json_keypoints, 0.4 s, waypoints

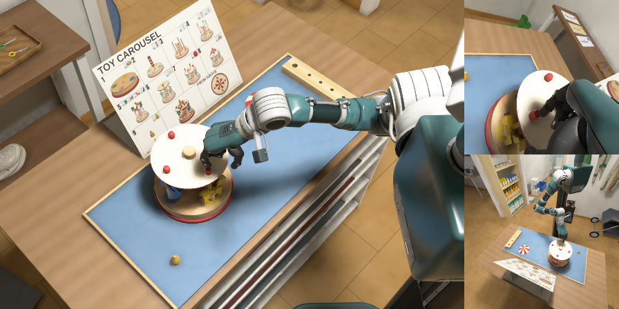R 402 -277 215, 0 0 -100, 100 -8 0, 28, tips 15 17 124, 15 77 126, 6 43 74, -10 40 66, -21 39 60. Base. Camera 392 365 1193, -1 -56 -83, -100 2 1
{"arm": {"points": [401.3, -276.6, 335.2, 377.5, -275.2, 215.2, 425.6, -278.9, 215.3], "thumb": [14.8, 16.8, 123.9], "index": [15.0, 76.9, 125.6], "middle": [6.0, 43.4, 74.3], "ring": [-10.1, 40.1, 66.2], "little": [-21.4, 38.5, 59.7]}, "base": [0.0, 0.0, 0.000]}

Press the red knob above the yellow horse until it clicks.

{"arm": {"points": [399.3, -276.8, 317.9, 375.5, -275.3, 197.8, 423.8, -279.0, 197.9], "thumb": [15.3, 17.5, 123.9], "index": [14.9, 76.5, 125.6], "middle": [6.0, 43.4, 74.4], "ring": [-10.2, 40.0, 65.6], "little": [-20.6, 38.7, 58.9]}, "base": [0.0, -0.1, 0.000]}
